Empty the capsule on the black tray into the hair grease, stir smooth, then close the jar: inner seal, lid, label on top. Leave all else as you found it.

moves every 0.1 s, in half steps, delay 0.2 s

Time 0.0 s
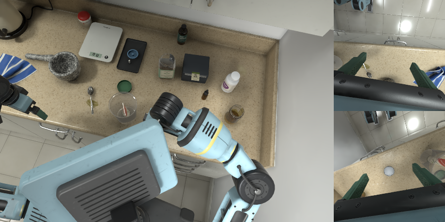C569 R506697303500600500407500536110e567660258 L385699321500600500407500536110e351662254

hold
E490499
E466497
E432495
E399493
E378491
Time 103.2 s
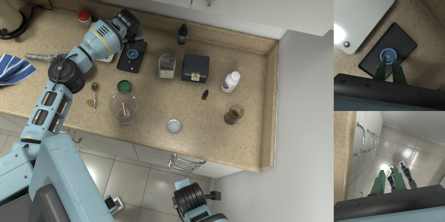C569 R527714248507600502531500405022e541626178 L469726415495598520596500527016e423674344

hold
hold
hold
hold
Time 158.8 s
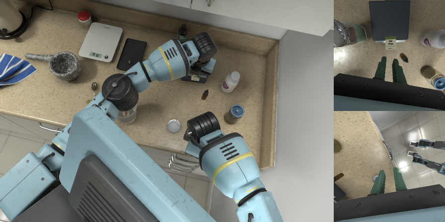C569 R534700291507600497460500408022e556621222 L539707370505599512593500463016e470664325

hold
hold
L497500503
hold
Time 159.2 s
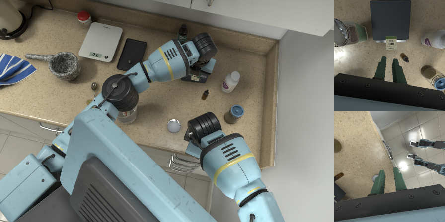C569 R535700290507600497460500408022e556621222 L540707368504599512593501463016e471664325

hold
hold
hold
hold
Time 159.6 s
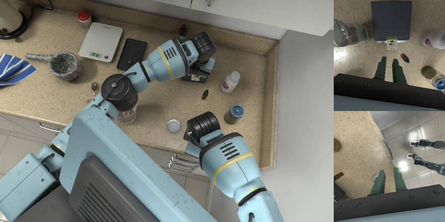C569 R535700290507600497460500408022e556621222 L540707369504599512593501463016e471664325

hold
hold
hold
hold
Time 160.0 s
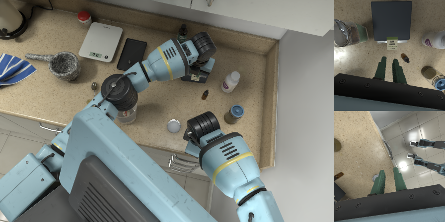C569 R535700290507600497460500408022e556621222 L540707369504599512593501463016e471664325

hold
hold
hold
hold
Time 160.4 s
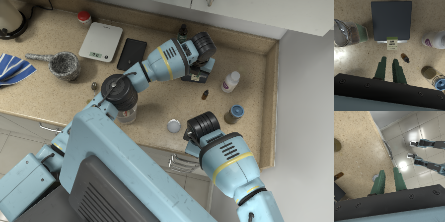C569 R535700290507600497460500408022e556621222 L540707369504599512593501463016e471664325

R488522525504500507540
R472546553505498514540
R461566573508498520540
R455574587510498526540
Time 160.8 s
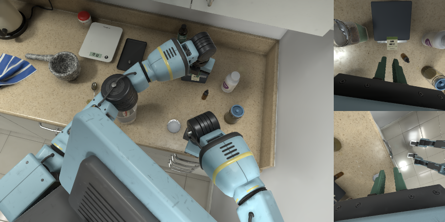C569 R533703293503600499460500408030e556626226 L540706369504599512593501463016e471664325

R451580591512496527534
R454580589512496525500
R463580572510498520500
R472578553508500515500
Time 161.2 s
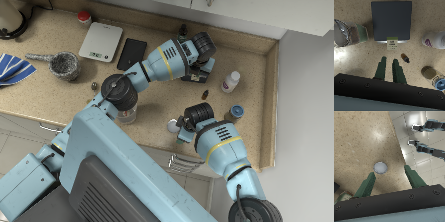C569 R524719312485599505462499407085e554645240 L540707369504599512593501463016e471664325

R485564528505500509500
R495544510
R501522501
hold
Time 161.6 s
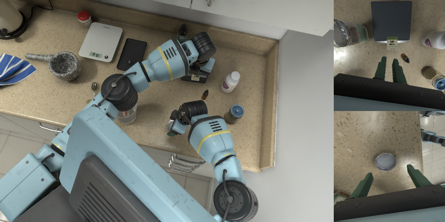C569 R519735321476597509463499407085e552657245 L540707369504599512593501463016e471664325

hold
hold
hold
hold
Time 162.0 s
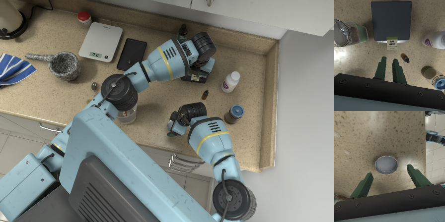C569 R519736321476597510463500407085e552658245 L540707369504599512593501463016e471664325

hold
hold
hold
hold
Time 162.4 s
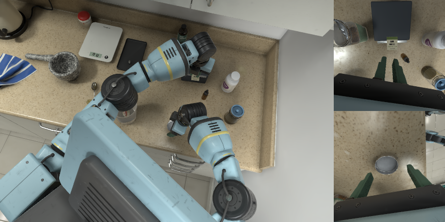C569 R519736321476597510463500407085e552658245 L540707369504599512593501463016e471664325

hold
hold
hold
hold
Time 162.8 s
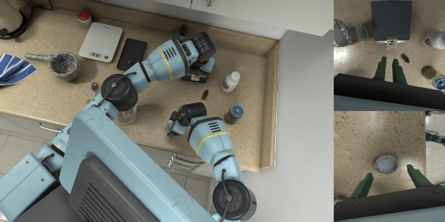C569 R519736321476597510463500407085e552658245 L540707369504599512593501463016e471664325

hold
hold
hold
hold
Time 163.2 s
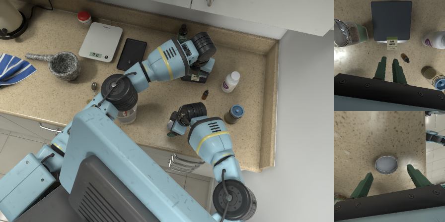C569 R519736321476597510463500407085e552658245 L540707369504599512593501463016e471664325

hold
hold
hold
hold
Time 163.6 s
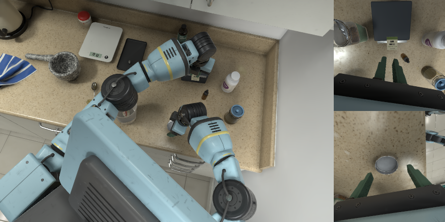C569 R519736321476597510463500407085e552658245 L540707369504599512593501463016e471664325

hold
hold
hold
hold
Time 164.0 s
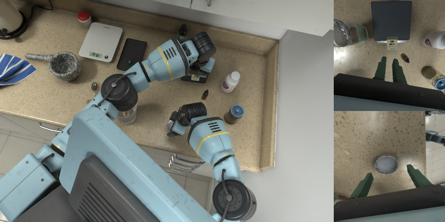C569 R519736321476597510463500407085e552658245 L540707369504599512593501463016e471664325

hold
hold
hold
hold
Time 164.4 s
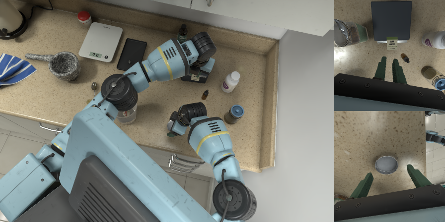C569 R519736321476597510463500407085e552658245 L540707369504599512593501463016e471664325

hold
hold
hold
hold
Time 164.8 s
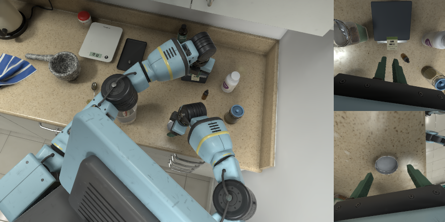C569 R519736321476597510463500407085e552658245 L540707369504599512593501463016e471664325

hold
hold
hold
hold
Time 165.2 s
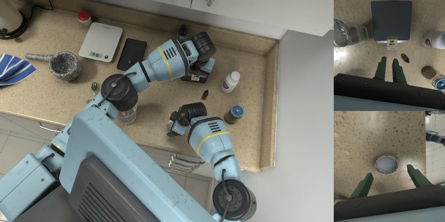C569 R519736321476597510463500407085e552658245 L540707369504599512593501463016e471664325

hold
hold
hold
hold
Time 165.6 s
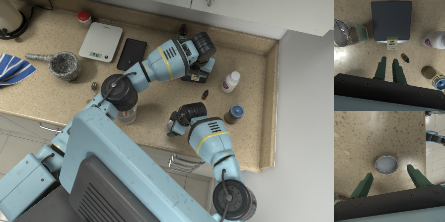C569 R519736321476597510463500407085e552658245 L540707369504599512593501463016e471664325

hold
hold
hold
hold
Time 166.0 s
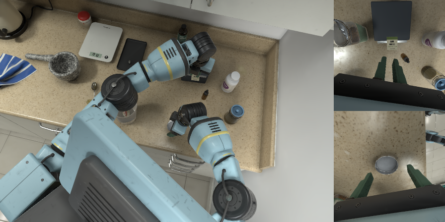C569 R519736321476597510463500407085e552658245 L540707369504599512593501463016e471664325

hold
hold
hold
hold
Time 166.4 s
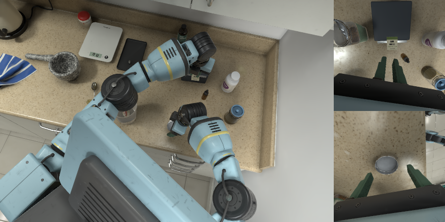C569 R519736321476597510463500407085e552658245 L540707369504599512593501463016e471664325

hold
hold
hold
hold
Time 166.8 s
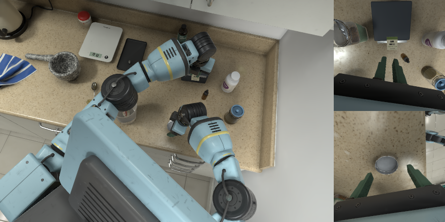C569 R519736321476597510463500407085e552658245 L540707369504599512593501463016e471664325

hold
hold
hold
hold
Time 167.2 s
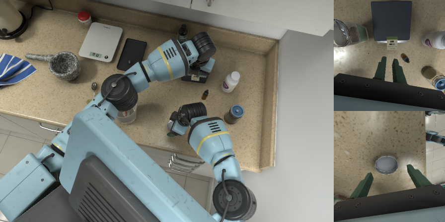C569 R519736321476597510463500407085e552658245 L540707369504599512593501463016e471664325

hold
hold
hold
hold
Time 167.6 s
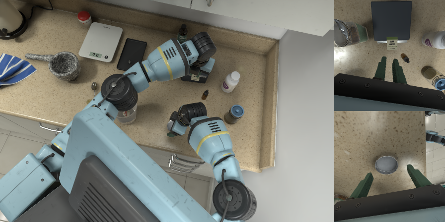C569 R519736321476597510463500407085e552658245 L540707369504599512593501463016e471664325

hold
hold
hold
hold
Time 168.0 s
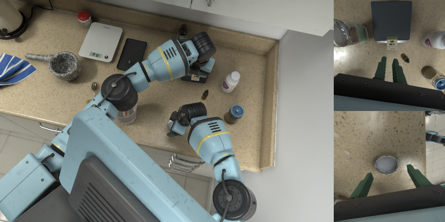C569 R519736321476597510463500407085e552658245 L540707369504599512593501463016e471664325

hold
hold
hold
hold
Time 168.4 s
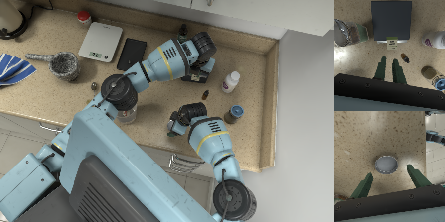C569 R519736321476597510463500407085e552658245 L540707369504599512593501463016e471664325

hold
hold
hold
hold
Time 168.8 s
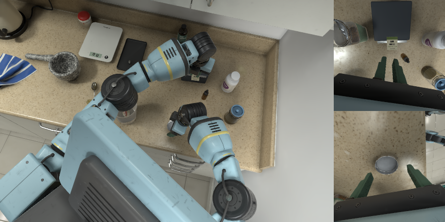C569 R519736321476597510463500407085e552658245 L540707369504599512593501463016e471664325

R506502503
R511506506
R507516505
R501524501
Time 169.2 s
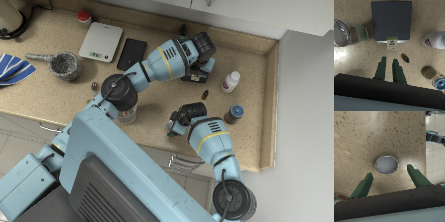C569 R520736321476597510463500407085e552659245 L540707369504599512593501463016e471664325

R501526501
R500524500
R500516500
hold
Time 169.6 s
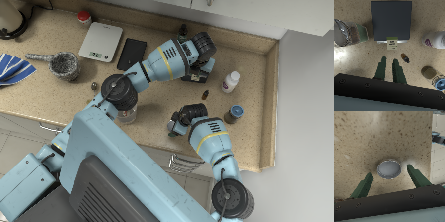C569 R520741322476597510463500407085e552662246 L540707369504599512593501463016e471664325

hold
R499500499500500500495
hold
hold
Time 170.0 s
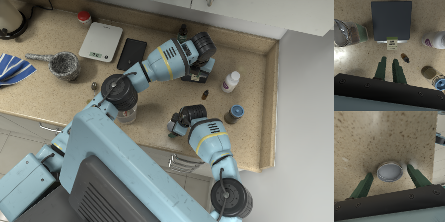C569 R520742322476597510463500407085e552662246 L540707369504599512593501463016e471664325

R500500500500500500495
hold
R500500500500500500495
hold
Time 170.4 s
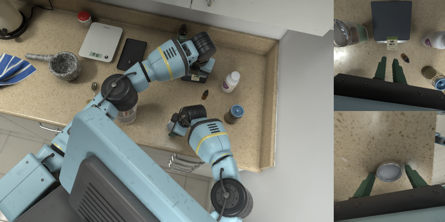C569 R520742322476597510463500407075e552662246 L540707369504599512593501463016e471664325

R500500500500500500495
hold
R500500500500500500495
hold
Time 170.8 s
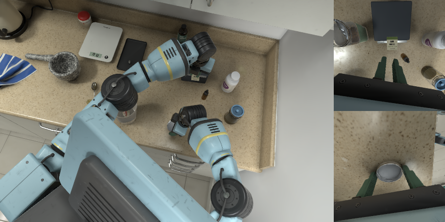C569 R520742322476597510463500407065e552662246 L540707369504599512593501463016e471664325

R500500500500500500495
hold
hold
hold
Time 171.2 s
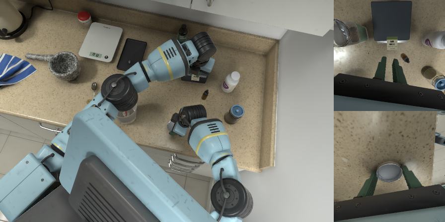C569 R520742322476597510463500407061e552662246 L540707369504599512593501463016e471664325

hold
hold
hold
hold
